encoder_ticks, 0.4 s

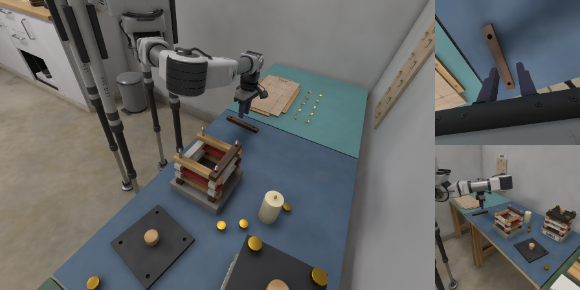R joints 18 99 -99 129 -89 77 102, 505 265 83, 0 0 -100, 14 -99 0, 31. Torso joints 653. Base. Camera 985 -347 613, -52 51 -69, 66 75 6
2256,3173,922,3512,1038,2928,3205,31,653,0,0,2048

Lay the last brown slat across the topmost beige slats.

2211,3143,877,3497,989,2910,3178,31,653,0,0,2048
